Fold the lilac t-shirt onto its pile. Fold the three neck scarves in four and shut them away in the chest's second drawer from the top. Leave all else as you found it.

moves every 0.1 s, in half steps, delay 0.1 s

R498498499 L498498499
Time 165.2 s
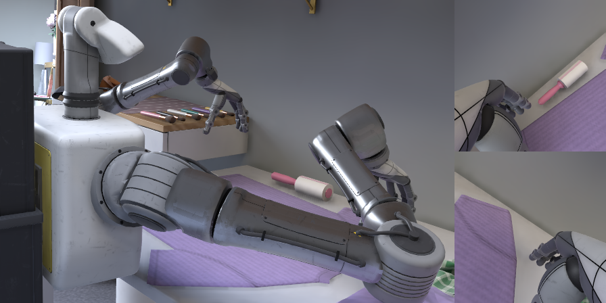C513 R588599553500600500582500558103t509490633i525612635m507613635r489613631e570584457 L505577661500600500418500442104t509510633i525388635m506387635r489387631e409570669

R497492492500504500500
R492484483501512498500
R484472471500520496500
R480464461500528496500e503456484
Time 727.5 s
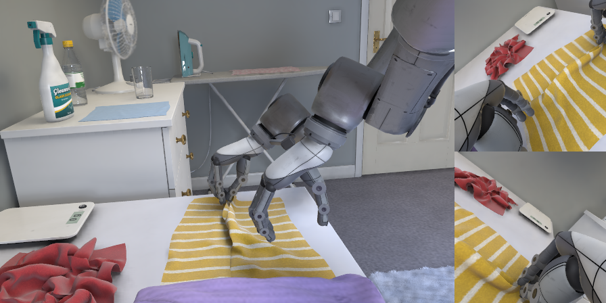C517 R491589454479598498402479497000t518545633i526556636m509557636r489552632e588557524 L520576394514599501599486502072t511493634i525405636m507405635r488405631e556478316

Rt505537479
Rt505537479 L506506500
Rt505537479 Lt500499500m500501500r500501500
Rt505537479 L498508500498500500500t501496500i500504500m500505500r500505500
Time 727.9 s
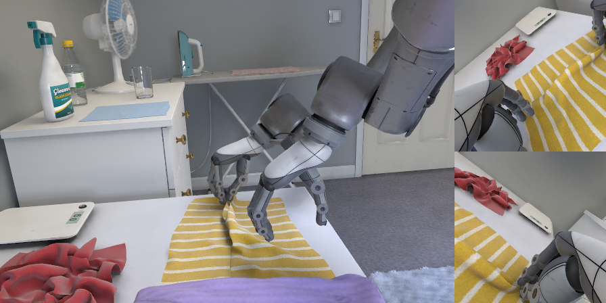C517 R491589454479598498402479497000t518545633i526556636m509557636r489552632e588556524 L519576394514599501599486502072t511493634i525405636m507405635r488405631e556477316

Rt505537479 L489512499499500502500t501492500i500508500m500508500
Rt505537479 L481514499499502504500t501495500i500505500m500505500r500505500
Rt505537479 L473516499499502504500t501496500i500505500m500505500r500505500
Rt505537479 L467518500498502507500t501496500i500504500m500504500r500505500
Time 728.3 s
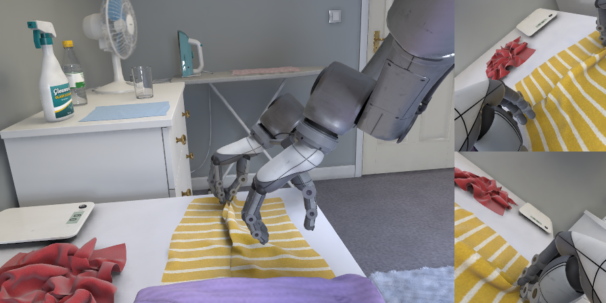C517 R491589454479598498402479497000t518545633i526556636m509557636r489552632e588556524 L515578394512599501599488502059t512487634i525412636m507412635r488410631e555479317

Rt505537479 L465518501498500507500t500501500i499500500m500500501
Rt505537479 L467518500500500506500t500493500i499504500m500502500
Rt505537479 L467518498500502506500t500500501i500501500m500501500
Rt505537479 L467518498500502506500t500498500e483520531
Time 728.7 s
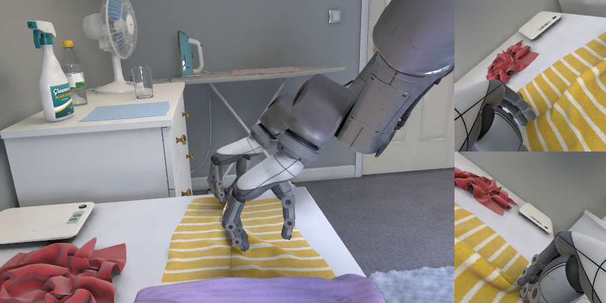C517 R491589454479598498402479497000t518545633i526556636m509557636r489552632e588556524 L506581394507600500600493501052t513483634i524416636m507415635r488414631e554482318

Rt505537479 L468518498500500506500
Rt505537479 L471524501500500506500
Rt505537479 L478532502500500506500
Rt505537479 L482538501500500506500
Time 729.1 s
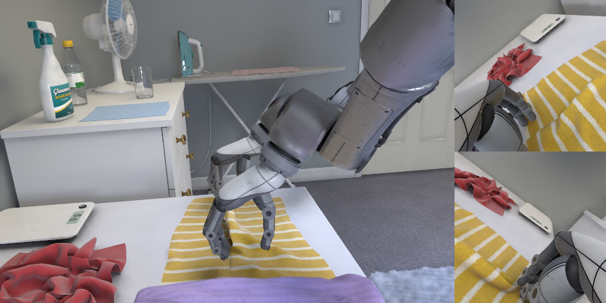C517 R491589454479598498402479497000t518545633i526556636m509557636r489552632e588556524 L498585394503600500600497501051t513483634i525415636m507415635r488415631e553485320

Rt505537479 L487540499499500504500
Rt505537479 L494534500
Rt505537479 L502528500e490534534
Rt505537479 L506518500e489526532
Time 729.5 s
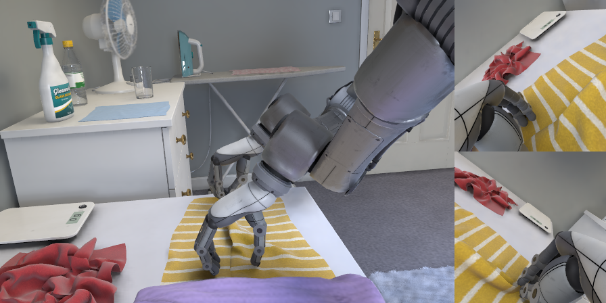C517 R491589454479598498402479497000t518545633i526556636m509557636r489552632e588556524 L494592394501600500600499501051t513483634i525415636m507415635r488415631e553492322

Rt505537479 Le489520530
Rt505537479
Rt505537479
Rt505537479 Lt500499500i500501500m500501500r500501500
Rt505537479 L508508498t501496500i500505500m500504500r500505500
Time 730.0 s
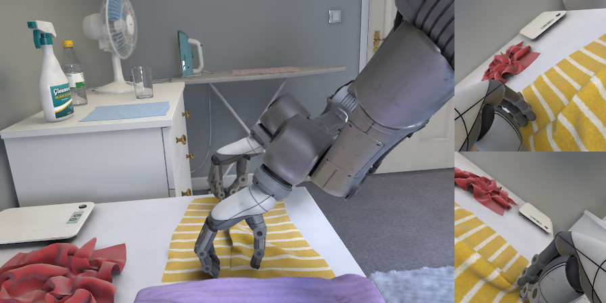C517 R491589454479598498402479497000t518545633i526556636m509557636r489552632e588556524 L494593394500600500600500501051t513483634i525416635m507416635r488415631e553493322

Rt505537479 L510508498m500505500
Rt505537479 L512508499t501496500i500505500m500505500r500505500
Rt505537479 L514508498t501496500i500505500m500505500r500505500
Rt505537479 L514508498t501496500i500505500m500505500r500505500
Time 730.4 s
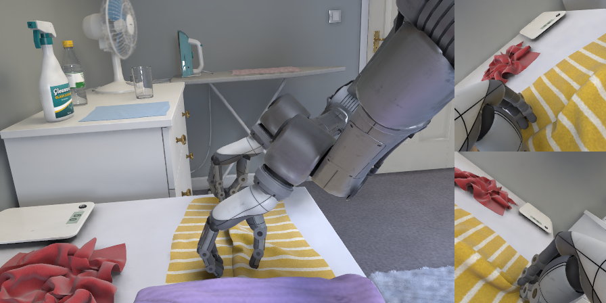C517 R491589454479598498402479497000t518545633i526556636m509557636r489552632e588556524 L495593394500600500600500501042t514478634i525420635m507421635r489420631e554493322

Rt505537479 L514508498t501496500i500505500m500505500r500505500
Rt505537479 L514508498t501496500i500505500m500505500r500505500
Rt505537479 L512508499t501496500i500506500m500505500r500505500
Rt505537479 L512508499t501496500i500506500m500505500r500505500
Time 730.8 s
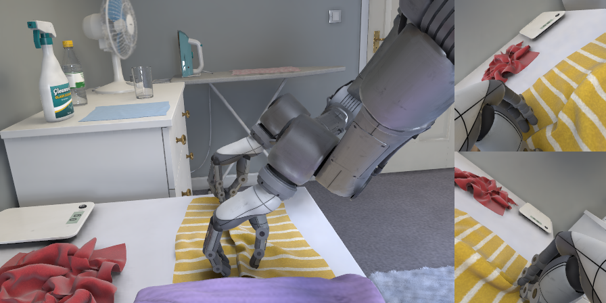C517 R491589454479598498402479497000t518545633i526556636m509557636r489552632e588556524 L496593394500600500600500501031t515473634i525425636m507427635r489427631e554493322

Rt505537479 L514508498t501496500i500506500m500505500r500505500
Rt505537479 L514508498t501496500i500506500m500505500r500505500
Rt505537479 L512508499t501496500i500506500m500505500r500505500
Rt505537479 Lt501496500i500506500m500505500r500505500
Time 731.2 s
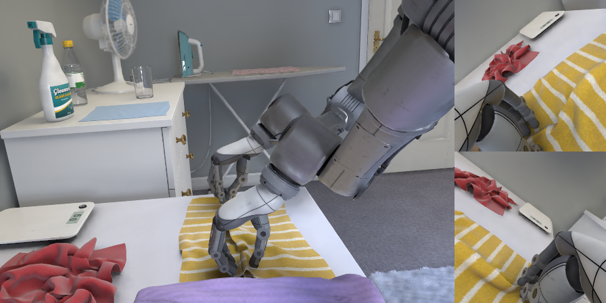C517 R491589454479598498402479497000t518545633i526556636m509557636r489552632e588556524 L497593394500600500600500501020t515469634i525432636m507434635r489434631e554494321

Rt505537479 L510510499t501496500i500506499m500505500r500505500
Rt505537479 Lt501496500i500507499m500505500r500505500e487510528
Rt505537479 Lt501496500i500506500m500505500r500505500
Rt505537479 Lt501496500m500505500r500505500
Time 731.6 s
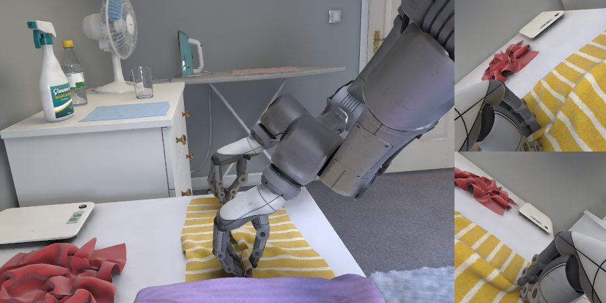C517 R491589454479598498402479497000t518545633i526556636m509557636r489552632e588556524 L498593394500600500600500501007t516464634i525440635m507441635r489441631e554493321

Rt505537479 Lt501495500i500505500m500505500r500505500
Rt505537479 Lt501495500i500506500m500505500r500505500
Rt505537479 Lt501494500i499506499m500506500r500505500
R504500499502500500500t505537479 L508506500t501495499i499503499m500502499
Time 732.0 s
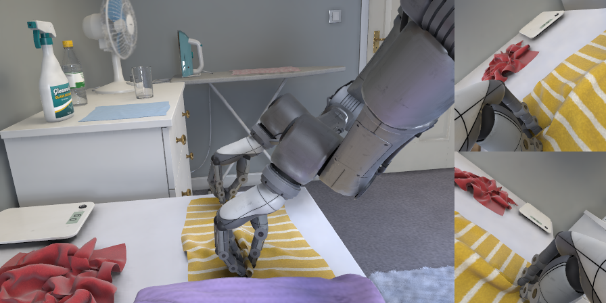C517 R491589454479598498402479497000t518545633i526556636m509557636r489552632e588556524 L498593394500600500600500501001t516462635i526445636m507446636r489447632e554493321

R506496499501500498500t505537479 L508500500t503477492i497512495m499507496
R508490498500500494500t505537479 L508492500t505462483i495520491m499512494
R510482499500500492500t505537479 L506482500t506456477i493525488m499515492
R510480499501500489500t505537479 L506478500500498498500t506457477
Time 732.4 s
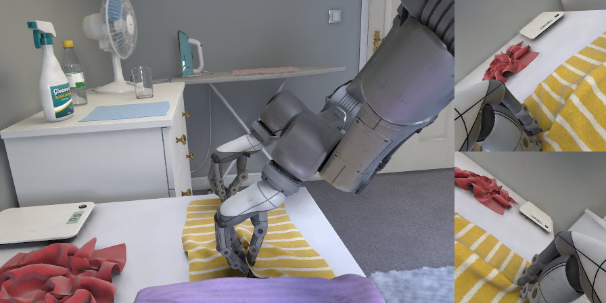C517 R491587454483598498402483497000t518545633i526556636m509557636r489552632e587555524 L498591394500600500600500501000t517460635i525446636m509445636r489448632e554492321

R510482499501500489500t505537479 L508478500499498496500t506456476e484484525
R512482499501498489500t505537479 L508478498t506456476
R510482499502498491500t505537479 L506478500t506457476m502514492
R510480498502500491500t505537479 L506478500499498496500t506457476
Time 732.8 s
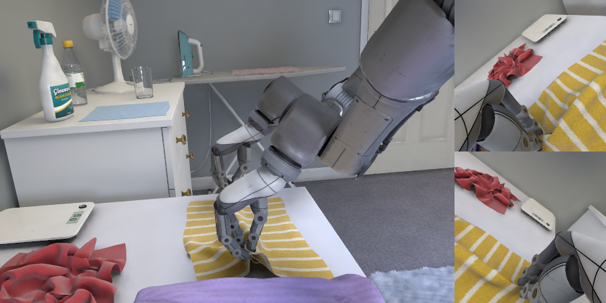C517 R493583454490600499401490496000t518545633i526556636m509557636r489552632e584553525 L498585394502600500600498502000t517460635i525447635m503447636r489449631e554487320

R510482499501500489500t505537479 L506478500t506457476
R510482499501500489500t505537479 L506478500t506457477i493524488m499515492
R512482499501500489500t505537479 L506478500498500499500t506457477
R512482499501500489500t505537479e458474482 L506480500497498497500t506456476i493524487
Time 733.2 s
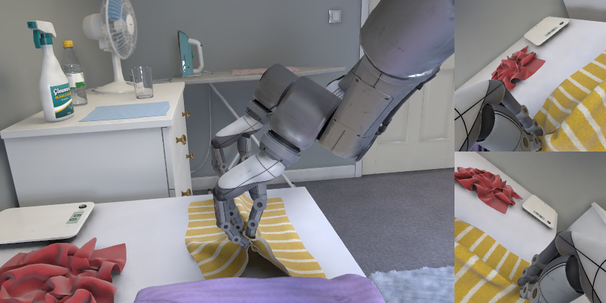C517 R495578454497600499400497497000t518545633i526556636m509557636r489552632e581551524 L499579394503600501600497503000t517460635i525447635m507446636r489449632e553482320

R510482499500498492500t505537479 L506480500t506456476
R508484500500498492500t505537479 L506482500500500498500t506456476
R508490498500500494500t505537479 L506488500500500498500t506456476
R505494497501500496500t505537479 L506494499t506456476e483500529
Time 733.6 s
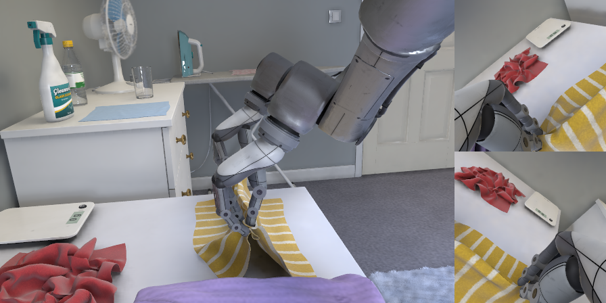C517 R497574454504600499400504496000t518545633i526556636m509557636r489552632e578548525 L499574394504600500600496503000t517459635i525446636m507446637r489448632e554478319

R506500499501500498500t505537479 Lt506457477
Rt505537479 Lt506457477
R504502499t505537479 Lt506457477
Rt505537479 Lt506457476
Rt505537479 Lt506457476
Rt505537479 Lt506457477
Rt505537479 L506506499t506457477
Rt505537479 Lt506457477
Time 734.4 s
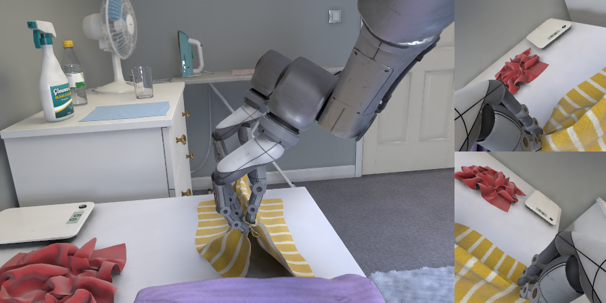C517 R498574454505600499400505497000t518545633i526556636m509557636r489552632e577548524 L499573394505600500600495504000t517459635i525446636m507446637r489448632e553476320

Rt505537479 Lt506457476
Rt505537479 Lt506457476
Rt505537479 Lt506457477
Rt505537479 Lt506457477
Rt505537479 L506506500t506457477
R506506499t505537479 L508510500t506457476
R508510498t505537479 L512514499500500498500t506457476
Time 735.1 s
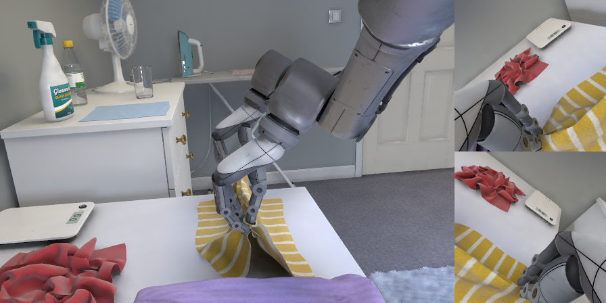C517 R498574454505600499400505497000t518545633i526556636m509557636r489552632e577548524 L499574394505600500600495504000t517459635i525446636m507446637r489448632e553476320

R512514497t505537479 L516518498t506457477
R516518498501500498500t505537479 L518522497499500496500t506457477
R516520498t505537479 L520526497t506457477
R516518498500500498500t505537479 L520526497t506457476
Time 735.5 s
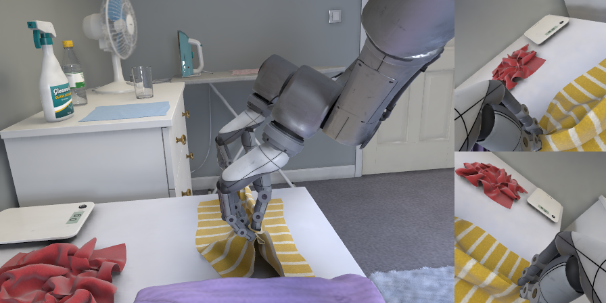C517 R500577454506600500400506497000t518545633i526556636m509557636r489552632e579550524 L502578394507600501600493504000t517459635i525446636m507446637r489448632e554480319

R516518498500500498500t505537479 L518524499498500499500t506457476
R516518498501500498500t505537479 L518524499499500496500t506457476
R514520498t505537479 L520526499t506457476
R514520498501498498500t505537479 L520526497t506457476
